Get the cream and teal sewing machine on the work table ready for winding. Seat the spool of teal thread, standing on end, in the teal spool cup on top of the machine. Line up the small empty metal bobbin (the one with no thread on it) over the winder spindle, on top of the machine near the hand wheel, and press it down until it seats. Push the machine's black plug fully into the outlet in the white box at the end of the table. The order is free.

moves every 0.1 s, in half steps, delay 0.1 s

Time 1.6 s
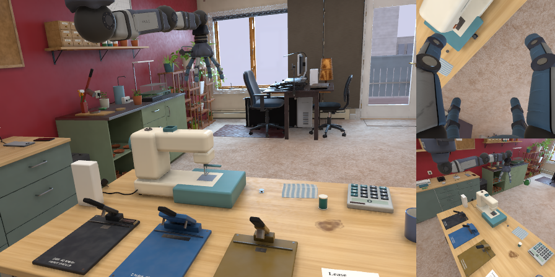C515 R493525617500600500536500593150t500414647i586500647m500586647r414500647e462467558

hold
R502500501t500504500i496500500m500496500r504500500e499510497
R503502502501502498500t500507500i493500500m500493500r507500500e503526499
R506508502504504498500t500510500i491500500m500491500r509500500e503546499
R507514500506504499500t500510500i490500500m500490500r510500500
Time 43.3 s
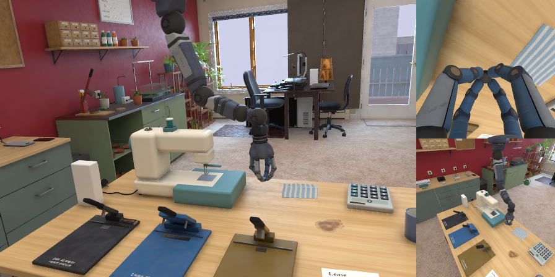C515 R547621552508600494581490442016t500484646i516500645m500516645r484500646e490545596

R502406439489510488500
R502408439489508488500
R503408435487508487500
R502410436487510487500
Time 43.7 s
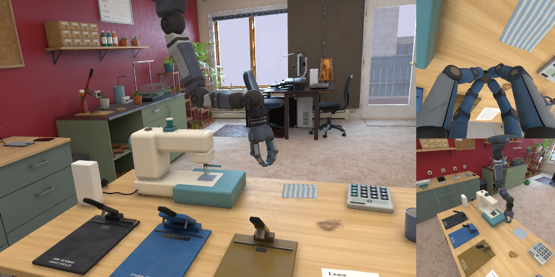C515 R548598538518597484574476438015t500484646i515500645m500515645r484500646e489545593

R501408438488510489500
R503406437488510489500
R503408437488508489500
R502410439486508488500
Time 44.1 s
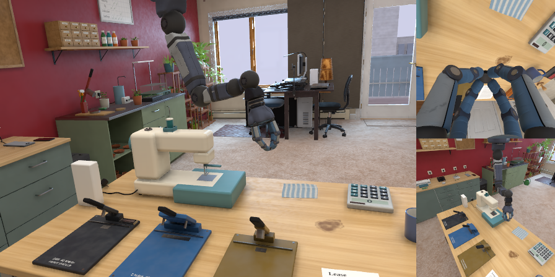C515 R549580526524594475568466435015t500484646i515500645m500515645r484500646e491542587

R502408439486510488500
R504410440488510489500
R503414442488508489500
R500422450489506491500
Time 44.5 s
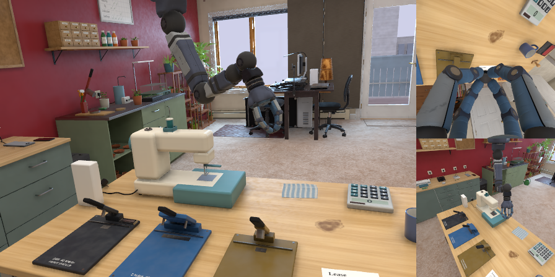C515 R550558511530588463560453435015t500484646i515500645m500515645r484500646e494537579

R499440461490506493500
R502460475493504496500m499487494r514499493
R501482488i488501495
hold
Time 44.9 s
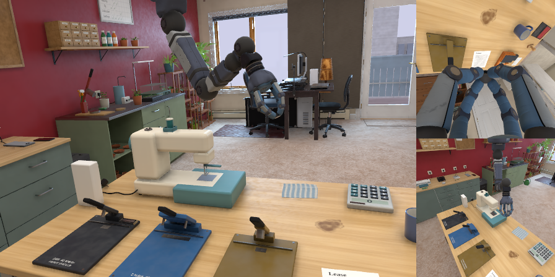C515 R550549505532585458556447436015t500484646i515500645m500515646r484500646e496534574

hold
hold
B498499499
B494495497
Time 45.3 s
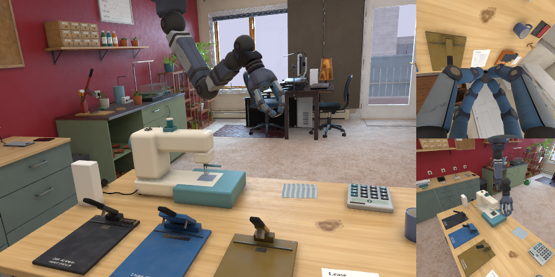C515 R550549505532585458556447436015t500484646i515500646m500515646r484500646e496534575

B488490495
B482485492
B476480489
B470475486
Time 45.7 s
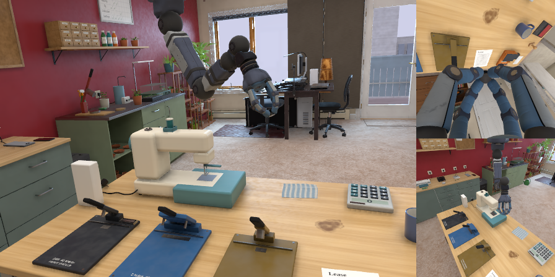C515 R540549509531585458554447435015t500484646i515500646m500515646r484500646e488534580

B464471483
Ri488500493 B459467481
B455464480
B452461478
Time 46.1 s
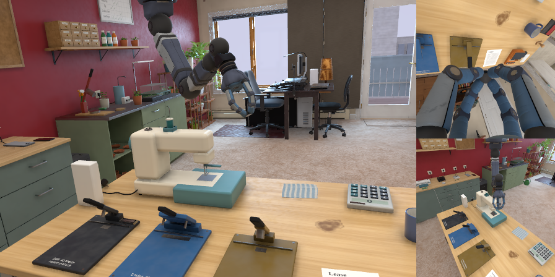C515 R518549520529585456551448432015t500484646i515500645m500515646r484499646e470534594

B449459476
B446458475
B444457475
B444456475
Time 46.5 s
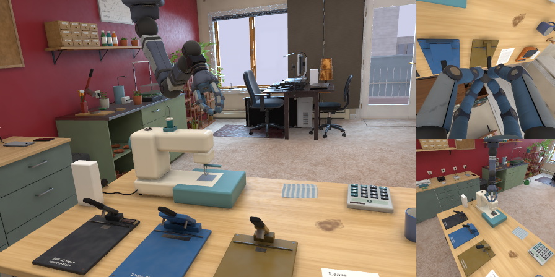C515 R494549535526585454546448429015t500484645i515500645m500515646r484499646e448534614

B444455474
B445456475
B446457476
B449459476
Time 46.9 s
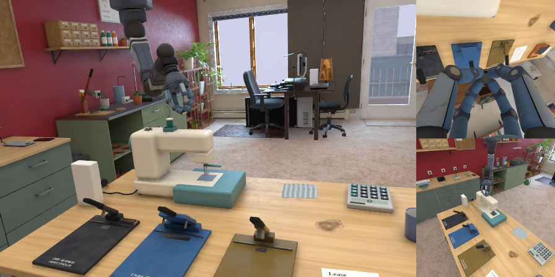C515 R465549554522585453541448425015t500484645i515500645m500515646r484499646e426534637

Rt500509496i489499495r515499492 B452462477
B456465479
B460468482
B464471484
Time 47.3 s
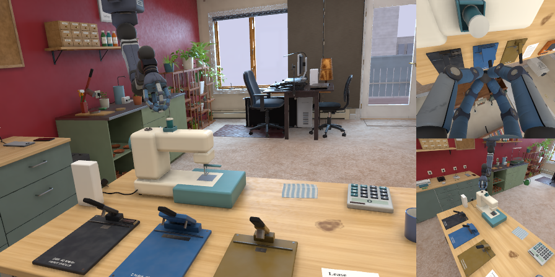C515 R442549572519585451536447423015t500484646i516499646m500515646r484499646e409534656

B469475486
B476480489
B482485492
B488490494
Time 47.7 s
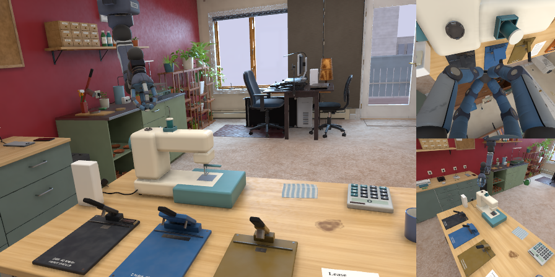C515 R428549585517585450532447421015t500484646i516499646m500515646r484499646e400534668

B494495497
hold
hold
hold
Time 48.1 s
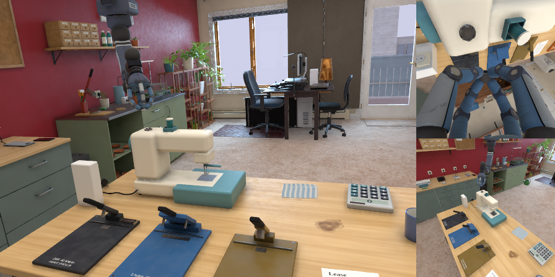C515 R427549586517585450532447421015t500484646i516499646m500515646r484499646e399534670

hold
R500508500504500501500
R499516497511502502500
R499530494518504505500
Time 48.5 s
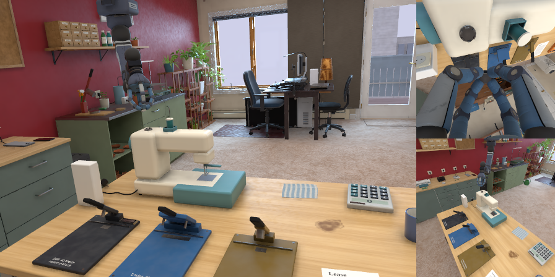C515 R427551586516587453532451419015t500484646i516499646m500515646r484499646e399533669

R497540493526504508500
R496542495529506507500
R497540498527506506500
R497532501523504506500
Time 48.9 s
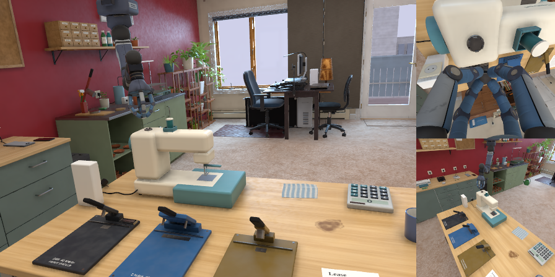C515 R426560585510595471531469410015t500484646i516499646m500515646r484499646e401527662

R497520501514502504500
R500508500506502502500
hold
R500498500
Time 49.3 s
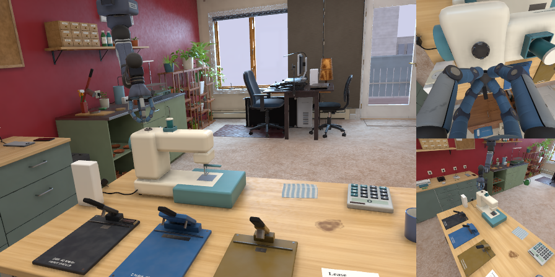C515 R426562586508597477530476408015t500484646i516499646m500515646r484499646e401525660

hold
R500500500502500501500
R502504504506500502500
R504508508509500504500
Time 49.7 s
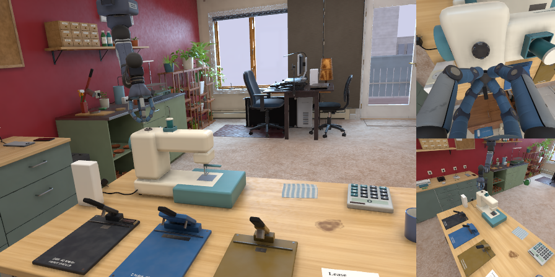C515 R426563586507597479530478407015t500484646i516499646m500515646r484499646e402524659

R509516516520500506500
R514520519526500508500
R512520518523500508500
R508520517520500506500
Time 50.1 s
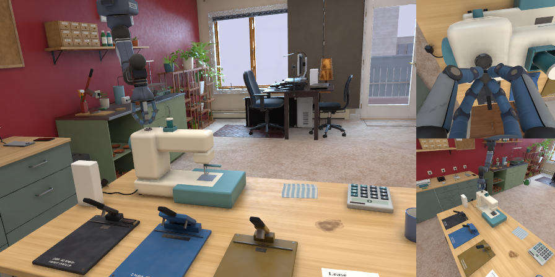C515 R428567591501600496531496405015t500484646i516499646m500515646r484499646e405518655

R505518511512500503500
R502514504
R500512500502500501500
R500508500
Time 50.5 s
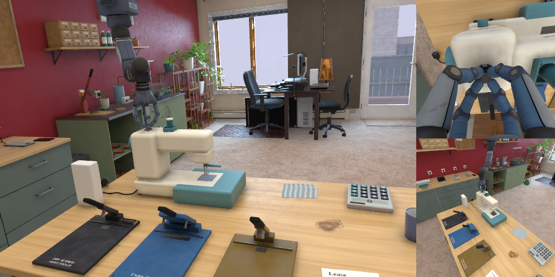C515 R428570592500600500531500405015t500484646i516499646m500515646r484499646e406516654

hold
hold
Rt500505497i494500497m500493497r507499496
Rt500499500i499500500m500499500r501500500
Ri501500500m500501500r499500500
